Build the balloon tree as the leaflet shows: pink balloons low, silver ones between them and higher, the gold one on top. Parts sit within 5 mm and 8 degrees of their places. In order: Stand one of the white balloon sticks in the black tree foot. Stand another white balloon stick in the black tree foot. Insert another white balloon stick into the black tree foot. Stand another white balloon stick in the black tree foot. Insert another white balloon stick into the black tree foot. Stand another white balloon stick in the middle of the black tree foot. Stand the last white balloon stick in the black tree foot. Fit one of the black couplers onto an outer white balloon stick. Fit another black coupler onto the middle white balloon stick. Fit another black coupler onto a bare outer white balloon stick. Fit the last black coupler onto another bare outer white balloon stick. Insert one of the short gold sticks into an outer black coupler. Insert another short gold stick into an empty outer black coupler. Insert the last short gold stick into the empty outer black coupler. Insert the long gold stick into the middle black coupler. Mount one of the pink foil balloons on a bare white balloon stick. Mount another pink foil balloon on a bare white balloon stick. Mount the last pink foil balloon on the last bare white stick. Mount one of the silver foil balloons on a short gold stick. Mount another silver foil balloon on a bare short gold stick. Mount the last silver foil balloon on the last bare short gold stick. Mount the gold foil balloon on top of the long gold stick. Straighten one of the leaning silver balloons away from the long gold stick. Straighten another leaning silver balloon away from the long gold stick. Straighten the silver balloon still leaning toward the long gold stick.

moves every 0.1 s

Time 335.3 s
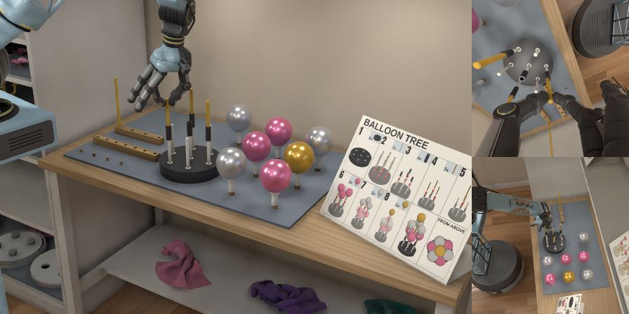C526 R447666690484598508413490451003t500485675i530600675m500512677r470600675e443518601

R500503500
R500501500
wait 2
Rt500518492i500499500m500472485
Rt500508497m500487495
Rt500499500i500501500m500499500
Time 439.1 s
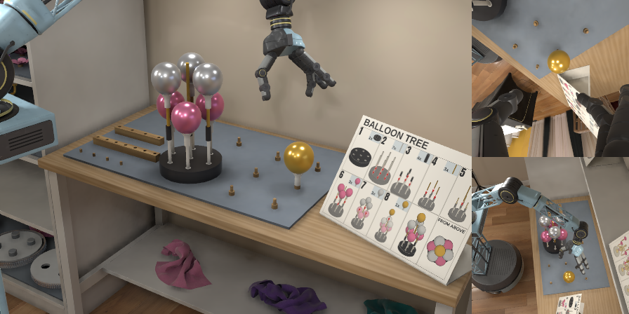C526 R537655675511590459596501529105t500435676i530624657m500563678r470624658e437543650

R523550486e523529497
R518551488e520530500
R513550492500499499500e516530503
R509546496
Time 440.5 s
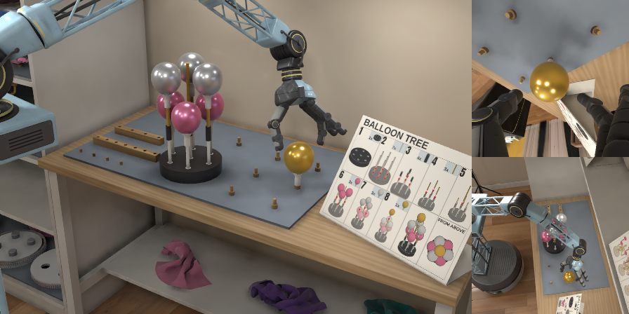C526 R546689670513591460595500532105t500435676i530624657m500563678r470625657e450565652

R500512499t500507500m500494500
R499518499t500510500m500490500
R499518500t500501500m500498500
R499516500t500503500i500497503m500494500r500498502
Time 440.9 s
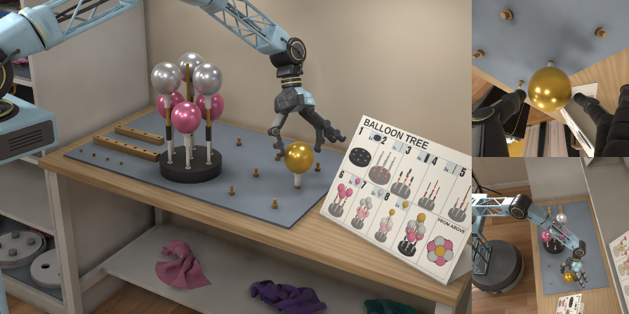C526 R545695670513591460595500532091t500441676i530624657m500556678r470625657e451569652

R500514500t500497500i500501499m500499500r500500499
R500511500t500502500m500496500
R500506500t500503500
R500502500t500505500i500502498
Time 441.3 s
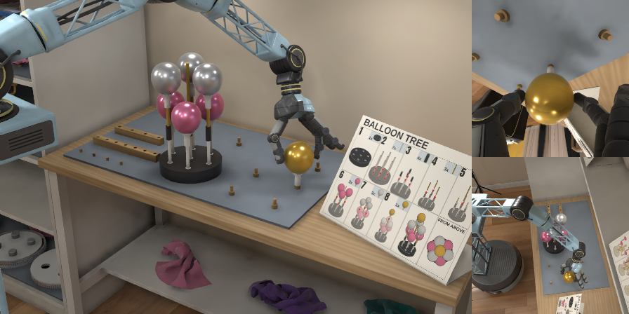C526 R545700670513591460595500532089t500441676i530622659m500553678r470620661e452572653

hold
Rt500503500
Rt500500499i500502498m500496500r500505496
Rt500503499i500499500m500491499r500502498
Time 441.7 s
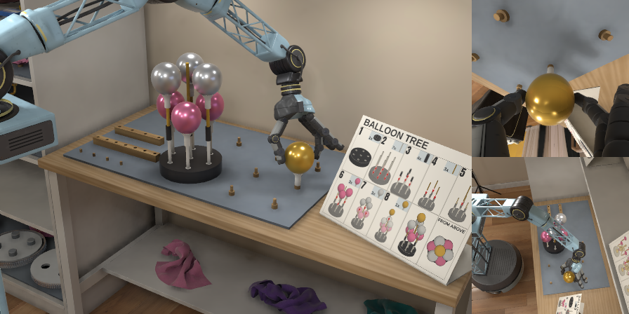C526 R545700670513591460595500532085t500444676i530622660m500553678r470620661e452572653

Rt500506500i500495504m500487499r500497502
Ri500493506m500490499r500493506
Rt500507500i500494505r500493505
Rt500505500m500494500
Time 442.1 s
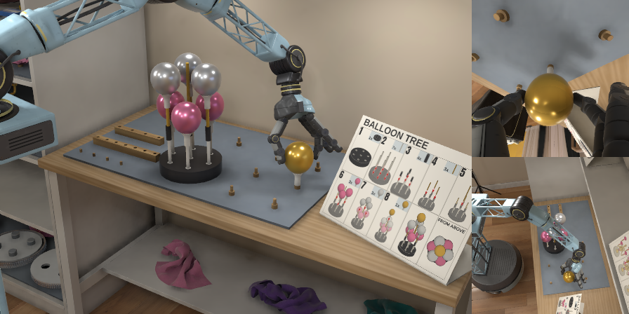C526 R545700670513591460595500532081t500444676i530614666m500549678r470613667e452572653

Rt500503500i500499500m500496500r500500499
Ri500503498m500497500r500499500
Rt500502500i500506495m500498500
Rt500501500i500509493r500502499
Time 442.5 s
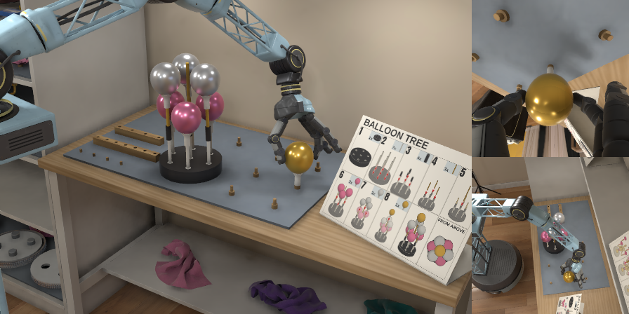C526 R545700670513591460595500532081t500445676i530611668m500549678r470611668e452572653

Ri500508494r500504497
R500495500i500508493m500499500r500506496
R500487500i500507494r500506496
R499478500i500506495r500505496
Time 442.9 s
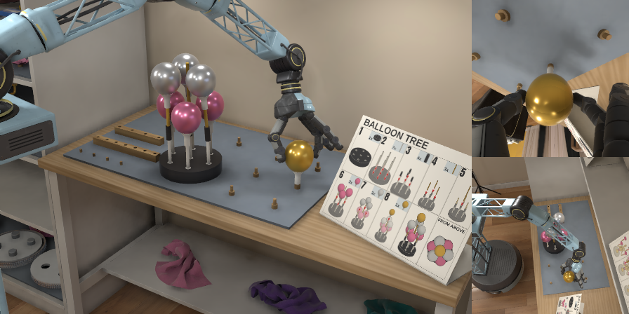C526 R545698670513591460595500532082t500445676i530616664m500550678r470617664e451571653

R498471500r500503497
R492465503500501500500i500506495r500503497
R483459507500502500500r500506495
R476454510i500503498m500499500
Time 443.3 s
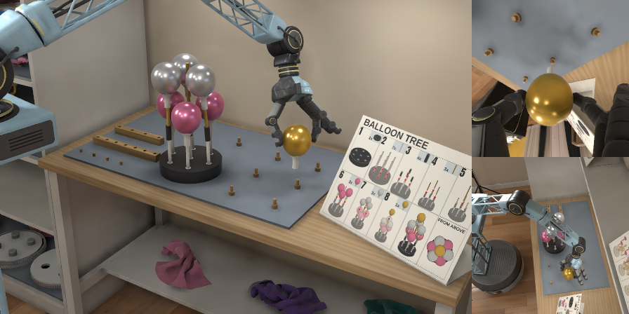C526 R542684671513591460595500531082t500445676i530621661m500550678r470617664e447559652

R472453510499502500500t500501500
R471453511499502501500r500504496
R471454511499502501500
R471454512500502501500
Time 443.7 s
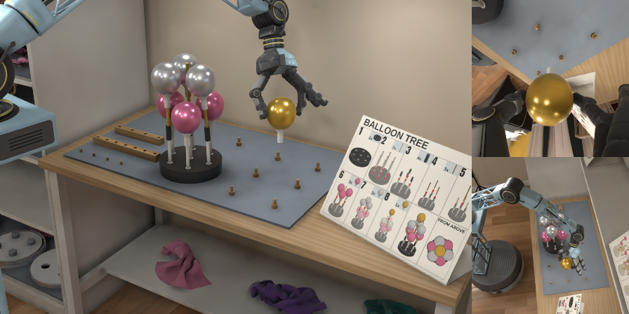C526 R530664675513591460596500529082t500445676i530623659m500550678r470620661e436543652

R469455512500503501500t500501500
R469455513t500501500
R469456513499502501500t500501500
R468456512499502501500t500501500
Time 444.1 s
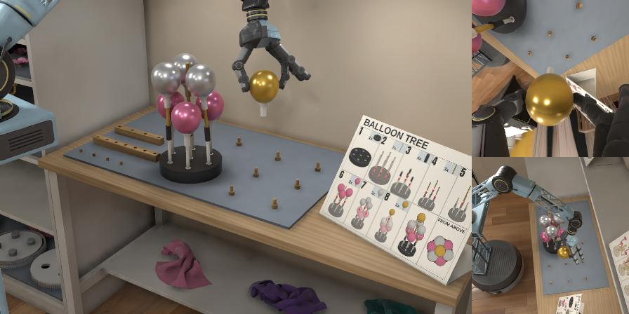C526 R517646680511591459596500526082t500445676i530623659m500550678r470618663e425530650

R468456513500502500500t500501500e476474492
R468456513500502500500t500501500e476475491
R467457513500502501500t500501500e476477492
R467458513499502501500t500501500e476479494
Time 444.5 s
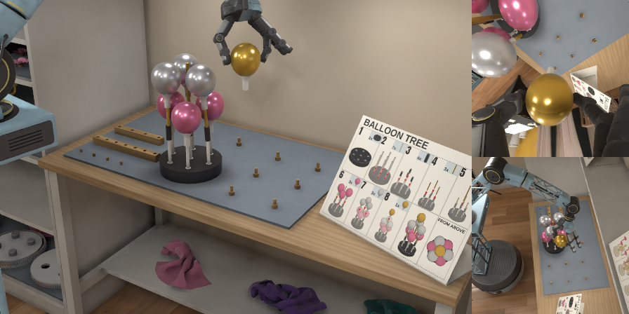C526 R505630684511591460597499524082t500445676i530623658m500550678r470618663e414519646

R466458513499502501500t500501500
R466458514499503501500t500501500
R465459514t500501500
R464461515500502500500t500501500
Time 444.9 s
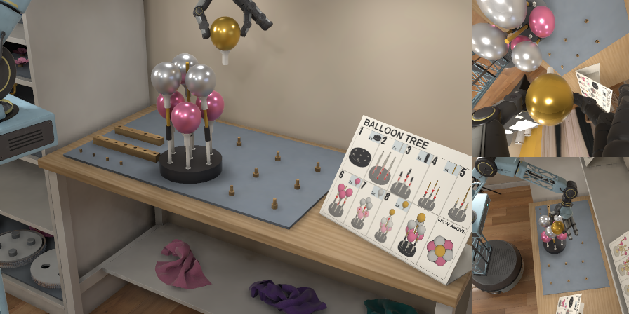C526 R489610690509591459598500521082t500445676i530623658m500550678r470618663e404511643

R462462515500502500500t500501500
R461466515500503501500t500501500
R462471515499503501500t500501500
R465483514499503501500t500501500
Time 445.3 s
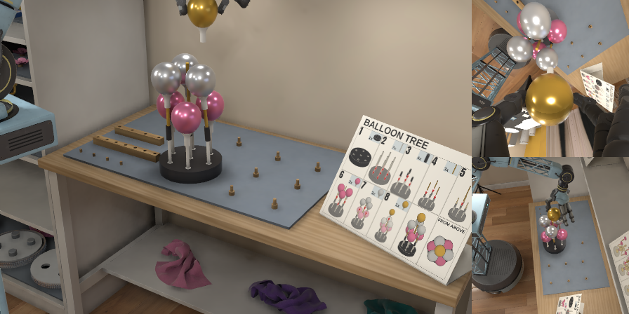C526 R475598695508591459598500518082t500445676i530623658m500550678r470618663e394505640

R468496513t500501500
R477511509500502501500t500501500
R488521506t500501500
R496522502t500501500
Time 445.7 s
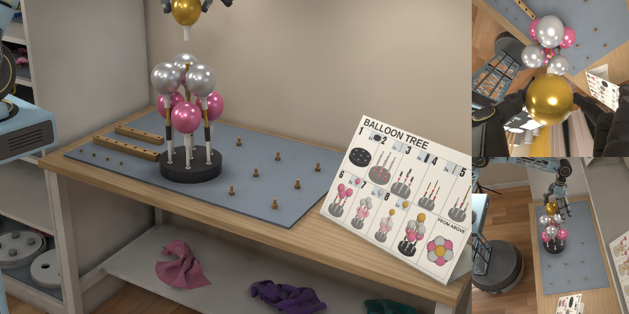C526 R463597699506591458599500516082t500445676i530623658m500550678r470618663e390504641

R499516500t500501500
R499509500500500500500t500501500
R500503500t500501500
Rt500501500
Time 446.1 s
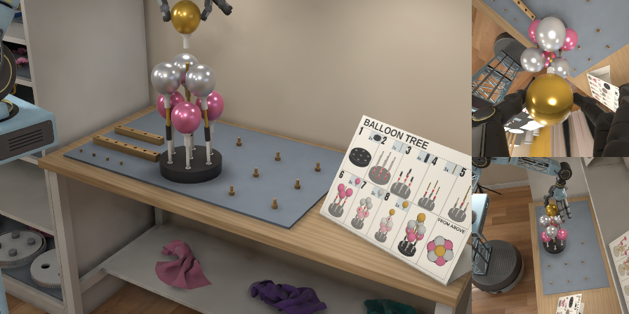C526 R462603699506591458599500515082t500445676i530623658m500550678r470618663e391505642

Rt500501500
Rt500501500
Rt500501500
Rt500501500
Rt500501500
Rt500501500
Rt500501500
Rt500501500
R500505500t500501500
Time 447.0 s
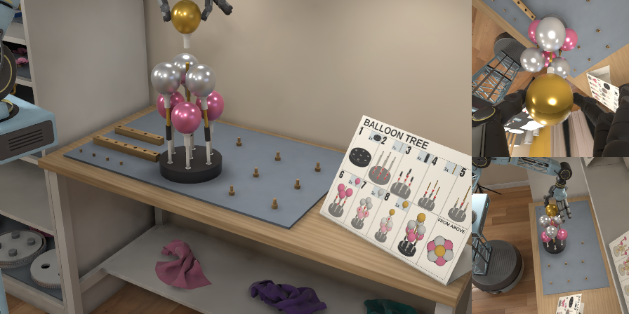C526 R463603700506591458599500515082t500445676i530623658m500550678r470618663e391505642

R500512499t500501500
R500519499500500499500t500501500
R500522500t500501500
R499520500t500501500
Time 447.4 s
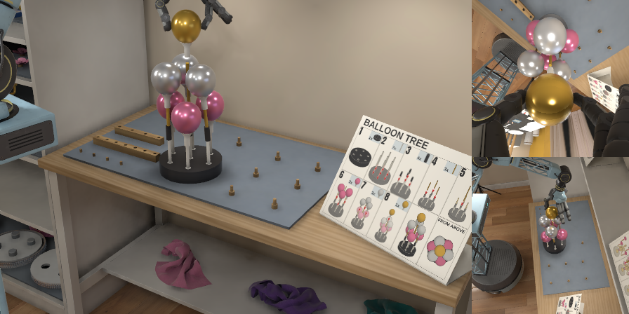C526 R463610699507590458599500515082t500445676i530623658m500550678r470618663e391506644

R499515500t500501500
R500511500t500501500
R500508500t500501500
R500505500t500501500
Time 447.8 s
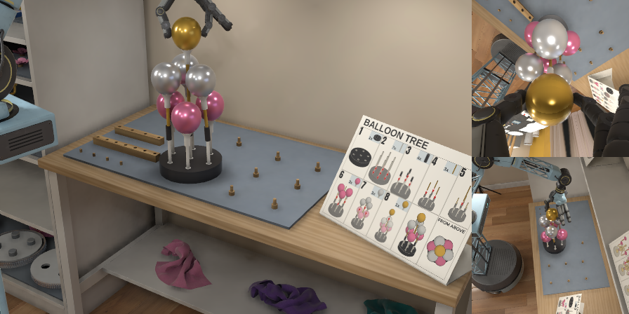C526 R463615699507591458599500515082t500445676i530623658m500550678r470618663e392507645

Rt500501500
Rt500501500
Rt500501500
Rt500501500
Rt500501500
Rt500501500
R500503500t500501500
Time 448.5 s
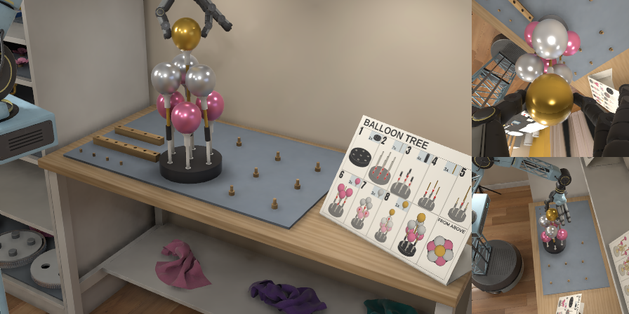C526 R462616699507591458599499515082t500445676i530623658m500550678r470618663e392507645

R500507500t500501500
R500509500t500501500
R501508500t500501500
R501507500t500501500
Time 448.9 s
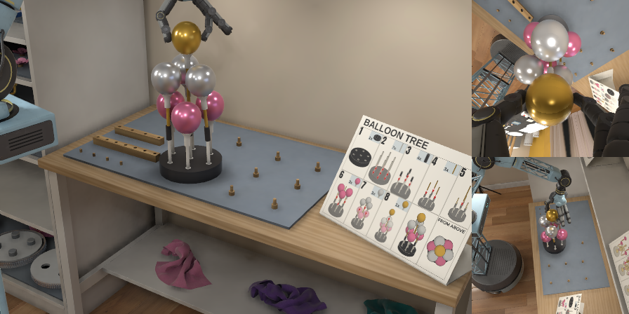C526 R463619699507591458599500515082t500445676i530623658m500550678r470618663e393508646

R500505499t500501500
R500503499t500501500
Rt500501500
R500501500t500501500
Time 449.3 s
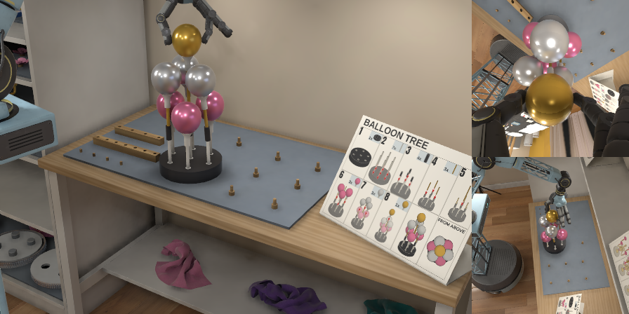C526 R463620699507591458599499515082t500445676i530623658m500550678r470618663e393508647

Rt500501500
Rt500501500
Rt500501500
Rt500501500
Rt500501500r500503498
Rt500499500m500501500r500501500
